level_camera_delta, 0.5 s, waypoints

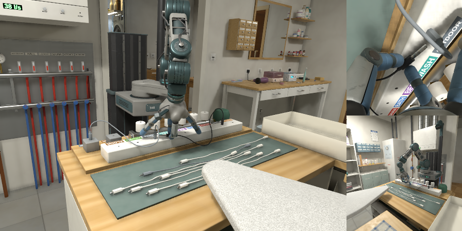R 4 320 853, -7 94 34, -17 -35 92, 9, tips 0 -14 156, 111 0 148, 0 14 156, -112 0 148. Base. Camera 1180, 1 28 96, 100 -4 0

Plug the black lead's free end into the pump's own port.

R501510503496494516491t500501500i500500500m500498499r500500500 B500500500
